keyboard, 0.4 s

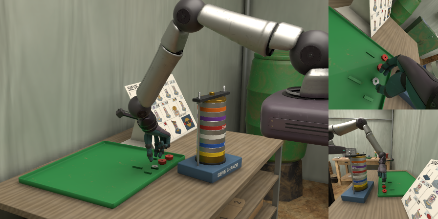R -36 495 1382, 1 100 0, 50 0 87, 31, tips 15 24 124, 24 70 126, 7 70 125, -10 40 66, -21 39 60. Base. Camera 551, 0 23 97, 100 0 0

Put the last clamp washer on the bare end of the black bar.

> d1 f5 x1
